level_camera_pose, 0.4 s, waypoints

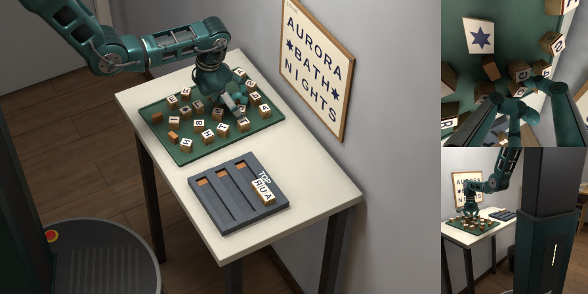R 9 1328 1317, 48 87 -9, 86 -49 -17, 40, tips 0 30 106, 24 14 152, -23 14 152. Base. Camera 1357, -2 74 67, 100 2 0
R502832579548587491586451483040t500500500i500500500m500500500 B500500500

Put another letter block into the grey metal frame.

R502832579548587491586451483027i492495501m508495501
